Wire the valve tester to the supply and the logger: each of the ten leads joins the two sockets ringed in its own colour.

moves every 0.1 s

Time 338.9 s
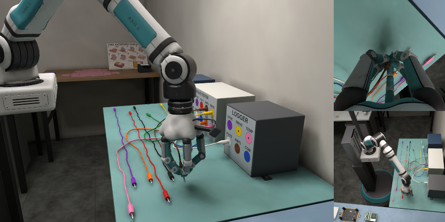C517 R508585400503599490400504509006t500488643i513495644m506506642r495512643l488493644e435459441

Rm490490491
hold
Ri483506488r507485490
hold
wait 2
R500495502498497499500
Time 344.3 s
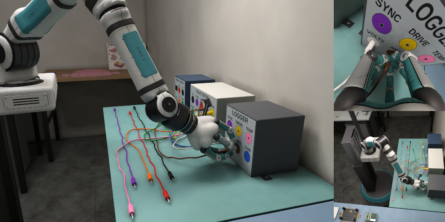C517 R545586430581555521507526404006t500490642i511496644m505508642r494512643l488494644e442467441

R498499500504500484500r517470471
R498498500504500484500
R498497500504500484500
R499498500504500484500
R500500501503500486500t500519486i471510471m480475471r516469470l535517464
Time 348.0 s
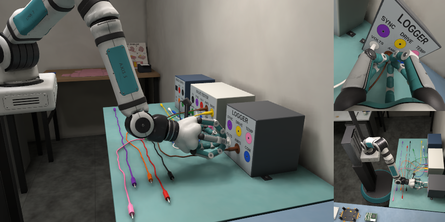C517 R537579431592531523514528405012t500487641i513495642m507510642r493515643l485492643e441469436

R472485528492498506500t500492504i508498503m505507503r495503502l494501502
R472488539489496507500t500492504i508498504m505508504r494504503l494501503
R472490545487495508500t500494503m504506503l495501502
R473492548487494508500i503499502
R475493549487493508500t500498501i502499501r498501501l498500501
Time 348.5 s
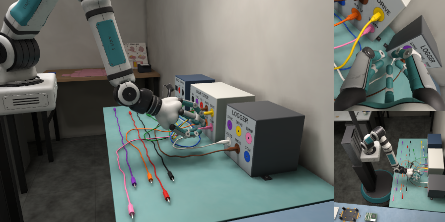C517 R522574453585548521520509402029t500477646i521493646m513518646r487518646l478493646e432452451

R476495549488492508500
R478496550488491508500
R479497550488490507500t500499500i501500500
R480497551488489507500
R481498551489488507500
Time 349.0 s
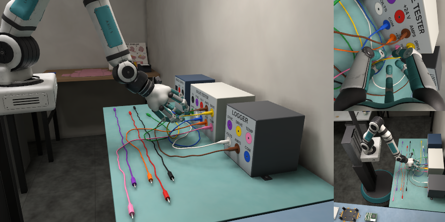C517 R511573481573565522537490408031t500476646i523493647m513519646r486519647l478493647e422441468

R482499551489488507500
R483500551489487506500
R484500552489486506500
R485500553489485507500l499496500
R484502554488483507500l498491501
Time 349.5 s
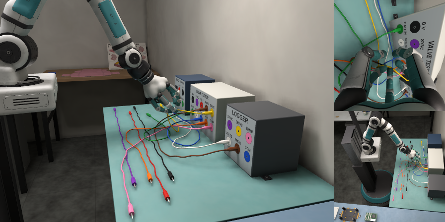C517 R504573507559577523560477424041t500476646i523493647m514519646r479532650l477513643e416438480

R481504557488482507500r505490497l498482503
R479505561487480507500r512480494l500473504
R484502562487480505500r508488496l501486501
R490504555486480505500r502498499l501498500
R492506554487481506500l501502499
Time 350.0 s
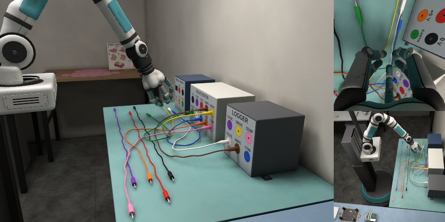C517 R496576539542589519586469459031t500476646i523493647m514519646r487518646l477490647e414440493

R492506555487483506500
R493504555489486507500
R495503554491489509500
R498504553493493512500
R501505552495495514500
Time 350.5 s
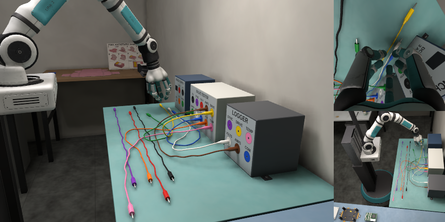C517 R493579568522597509596480483031t500476646i523493647m514519646r486519646l477492646e420450510

R502505550499497516500
R502504545501498516500
R503502533502498513500
R502501520502499509500
R501499508
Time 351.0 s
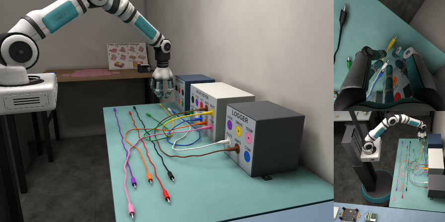C517 R494582587498599510599503487031t500476646i523493647m514519646r486519646l477492646e429467521

R500499501501500501500
hold
hold
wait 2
R500498498
R500498497
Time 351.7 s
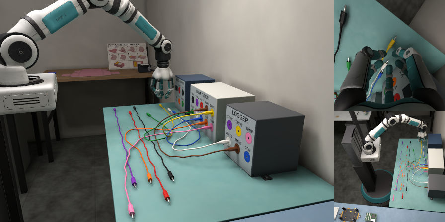C517 R494582587498599510599503487031t500476646i523493647m514519646r486519646l477492646e430467521

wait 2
R500499499
hold
R499500499
R498504502500499500500
R496509507
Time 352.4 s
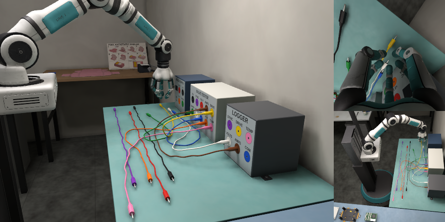C517 R494582587498599510599503487031t500476646i523493647m514519646r486519646l477492646e430468522

R493517512500498500500
R492523515500497500500
R493521512500497500500
R496515508
R498510503
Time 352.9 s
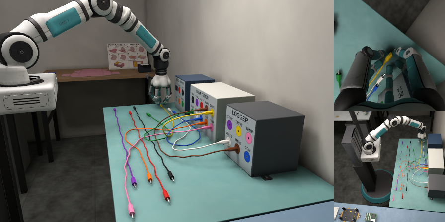C517 R491593594497600510600503491031t500476646i523493647m514519646r486519646l477492646e431476527

R499507501
R499505499
R499502499t500501500i498500500m500499500r501499500l501500500
R499500500t500504500i495501500m498497500r503496500l504501500
R499500501500499500500
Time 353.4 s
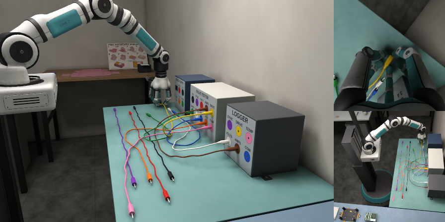C517 R491595595498599510600503491029t500477646i521493647m513518646r487518647l478493646e432477528

R498500502t500504500i495502500m497497500r503496500l504502500
R498500501t500504500i495502500m497497500r500499500l499500500
Rt500504501m498497501l499500500
R499500499t500501499i497501498m499498499r503496498l504502498
R499498499
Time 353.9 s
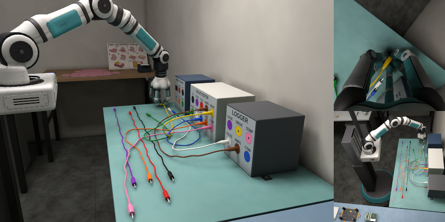C517 R491595596498599510600503492020t500483647i517495647m510514647r488516647l479493647e431478528

R499495499t500501499i495501498m499498498r504494498l507503498
Rt500502500i496501499
hold
Rm499499500r502495498
hold
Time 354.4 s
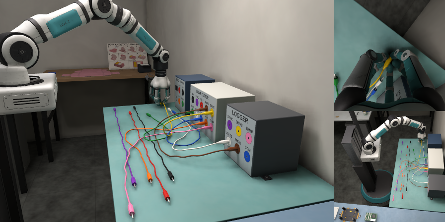C517 R491594596497599510600503492016t500485646i517494647m509512645r491515647l482493647e431477528

R500498499t500502499i493502497m498497499r503493497l507503497
R500496499t500509495i483506490m492489493r509484490l517507491
R500493498t500517489i473509481m486481484r516476481l527510482
R500488495t500518487i471510476m485480480r517472475l530513476
R501483490t500515489i473509478m487482483r515473477l527514478
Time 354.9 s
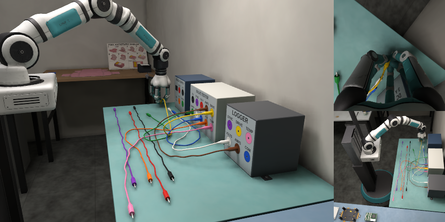C517 R491591596498599510600503492005t500490642i512496645m505507642r495512645l487492645e431475527

R503480482l526514479
R504480477t500512492i476509481m488485486r513476481l523513483
R503487483t500508495i481507486m492489491r509481486l517511488
hold
hold
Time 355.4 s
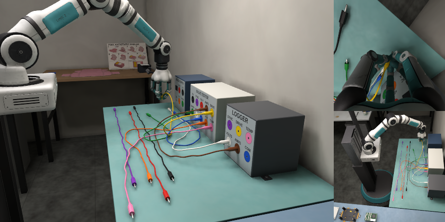C517 R492584588498599510600503492005t500490643i512496645m505506642r495512645l487492645e430468522

Rl517512487
hold
hold
hold
R497496493499502499500m491490491r508480486
R494493485499504499500
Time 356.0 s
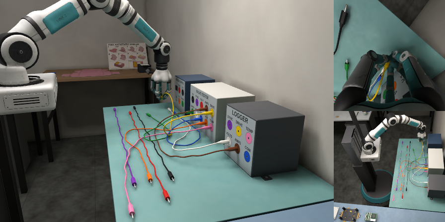C517 R492584587498600509600503491005t500490643i512496645m505506642r495512645l487492645e429468522

R490488473498506498500
R488485462496509496500
R487482454496510495500t500509494i479508484m491489490r509478485l518514486
R487482451497511495500t500510494i478509483m490487489r510477484l520514485
R489483449497511494500t500511493i476509481m489486488r510476482l521515483
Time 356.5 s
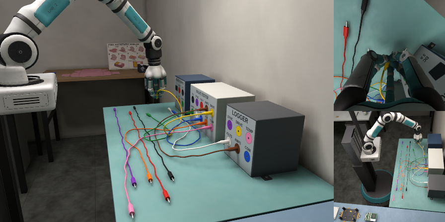C517 R486577567506600504597495475005t500490642i512496645m505506642r495512645l487493645e421452511

R492484448498511493500t500513491i474510478m488484485r512473479l524516480
R495485448499511493500t500514491i472510477m487483484r513472477l525516479
R498486447499511492500
R500488447500511492500
R502489447501512491500
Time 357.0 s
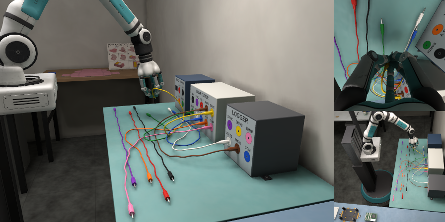C517 R485569539521598500588481455005t500490642i511496645m505506642r495512645l487493645e410438496

R504489447502512491500
R506490447503512491500
R508491447504513491500i473511476r512472477l525517479
R510493447505514491500
R512494447507515491500
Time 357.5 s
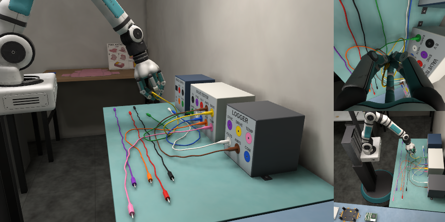C517 R489565510537593500570472434005t500491642i511496645m505507642r495512645l487493645e401432483

R514494448508517491500
R516495450509519492500
R517496452511520492500
R519497453512521492500
R520497454513521492500
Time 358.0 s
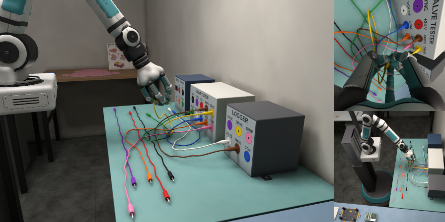C517 R498563484551586502538479410005t500491642i511496645m505507642r495512645l487493645e401431475

R522498454513520491500
R524498454513519491500
R526499454513518490500t501513492i472511475r511471477l524518479
R528501454513516489500
R531503455513512488500
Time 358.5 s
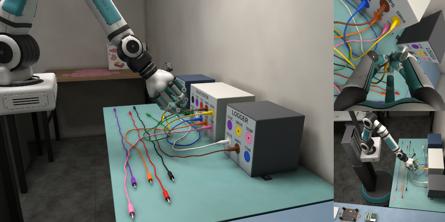C517 R513563460566575502503501400005t500491642i511496645m505507642r495512645l487493645e410435467

R532504457512508488500
R534506459510504488500
R535508461509500488500
R535509465509496489500
R532508469508494490500
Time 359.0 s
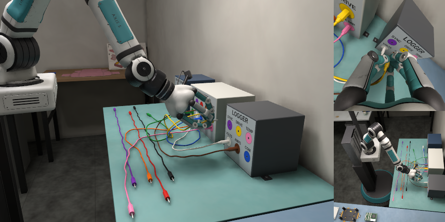C517 R530567441579560511499519402005t500491643i511496645m505507642r495512645l487493645e427447452

R523506478506495492500
R514504487504496494500
R506500495
R501499499
Rt501512492i472512474m487484485r510470477l524519479
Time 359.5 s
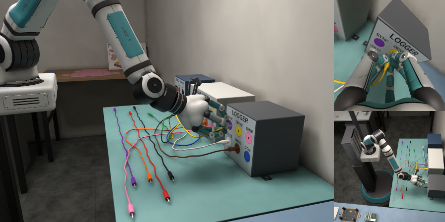C517 R540569432584550521508527404005t500491643i511496645m505507642r495512645l487493645e433455444

hold
hold
hold
hold
R499499502
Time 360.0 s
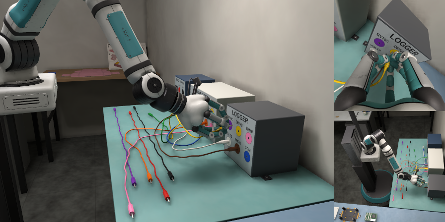C517 R540569432584550521508527404005t500491642i511497645m505507642r495512645l487493645e433455444

hold
hold
hold
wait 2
R502498498499499504500
R505498496498499509500
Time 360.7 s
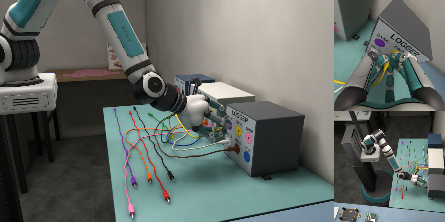C517 R540569432583552521508527404005t500491642i511497645m505507642r495512645l487493645e433455445

R506498495497499511500
R505498495497500510500
R505500496498500506500t501512492i471511473l524520478
R505503498
R503504499
